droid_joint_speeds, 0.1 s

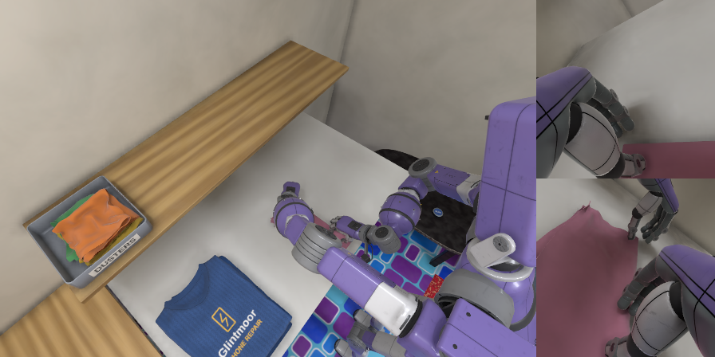R joints 67 35 -97 126 -7 -96 100, 374 -60 807, 17 -2 -98, 98 -10 17, 35, tips 15 19 125, 21 69 125, 4 69 125, -13 69 122. L joints 110 1 -144 56 32 12 80, 600 -75 809, 8 -15 -99, -50 85 -17, 29, tips 17 -25 125, 21 -68 125, 4 -69 125, -13 -69 121. Torso joints 450. Base. Camera 304 435 1826, 36 -42 -83, -76 -65 0

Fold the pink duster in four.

[0.22, 0.12, 0.19, 0.12, 0.40, 0.17, -0.28, 0.68, 0.002, 0.031, -0.003, 0.000, 0.000, 0.000, 0.000, 0.000, 0.000, 0.000, 0.000, 0.000, 0.37, 0.17, -0.07, 0.60, 0.15, -0.41, 0.19, 0.70, -0.007, -0.007, -0.009, 0.000, 0.000, 0.000, 0.000, 0.000, 0.000, 0.000, 0.000, 0.000, 0.000, 0.000, 0.000, 0.00]
